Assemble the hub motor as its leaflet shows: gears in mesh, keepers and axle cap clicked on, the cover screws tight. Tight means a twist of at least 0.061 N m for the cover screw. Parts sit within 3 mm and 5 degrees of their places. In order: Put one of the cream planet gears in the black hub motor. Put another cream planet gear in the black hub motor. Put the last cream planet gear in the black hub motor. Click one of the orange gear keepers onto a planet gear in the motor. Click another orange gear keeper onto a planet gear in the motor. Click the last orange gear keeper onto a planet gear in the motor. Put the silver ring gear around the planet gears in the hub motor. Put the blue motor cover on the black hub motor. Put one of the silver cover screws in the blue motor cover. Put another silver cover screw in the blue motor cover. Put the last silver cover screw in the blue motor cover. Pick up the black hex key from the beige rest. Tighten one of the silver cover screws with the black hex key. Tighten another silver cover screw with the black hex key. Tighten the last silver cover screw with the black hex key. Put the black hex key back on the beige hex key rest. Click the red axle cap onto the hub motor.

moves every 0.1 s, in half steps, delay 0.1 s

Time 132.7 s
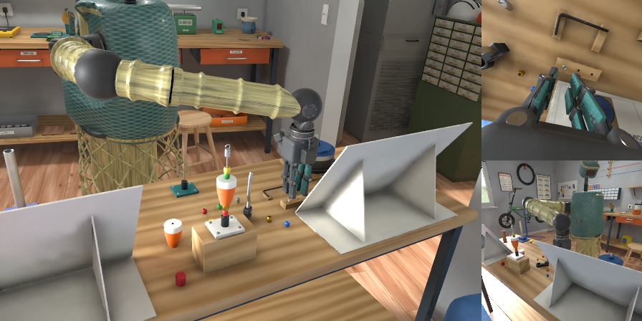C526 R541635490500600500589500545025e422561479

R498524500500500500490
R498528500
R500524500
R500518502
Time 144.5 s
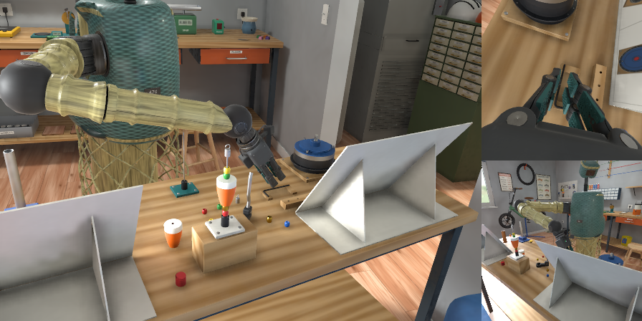C526 R528641514551582526545500411016e387566466

R500520502
R500514500
R500508498
R500508498
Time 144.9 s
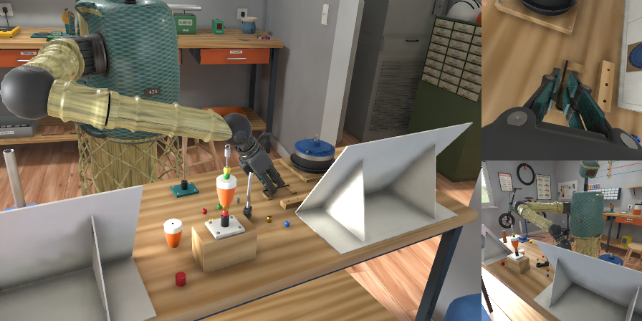C526 R528646514552582526545500411016e387569466

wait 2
R500504500
R500502500498500500492
R500500500498500500492
R500500498500500500487
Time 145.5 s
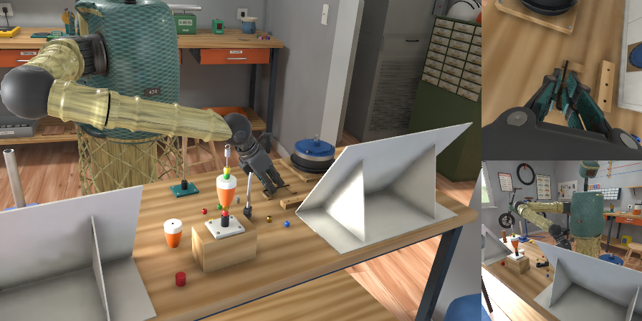C526 R528646514551582526545500411006e387569466

hold
R500500500
hold
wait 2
R500482500
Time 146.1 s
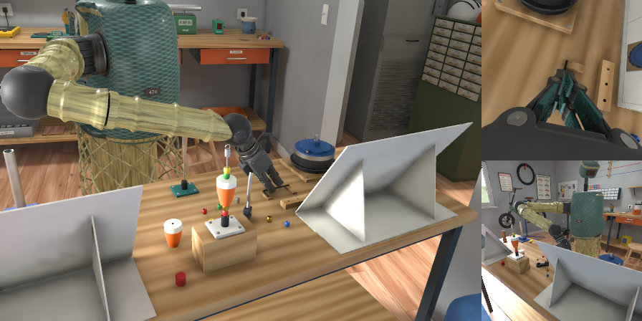C526 R528646514551582526545500411003e387569466

R500462502
R500438504498496502500e500478502
R502424506497490506500e504468504
R507424507493478513500
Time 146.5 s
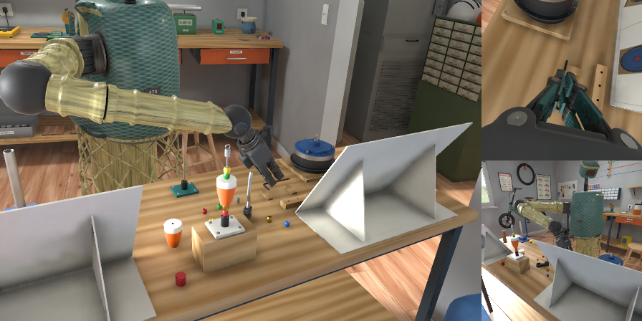C526 R528638514551582526546500411003e387565466

R509436515487464517500
R510458519484454521500
R510476519480450522500
R509486517478450520500
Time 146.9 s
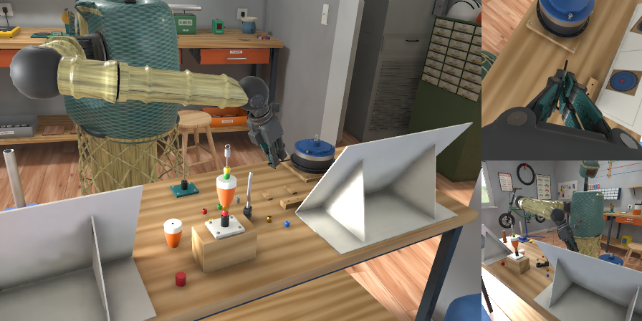C526 R530624517534589530567499425003e395557469

R512486519475450518500
R514488521473448516500
R514488521471448512500
R512488519471450510500
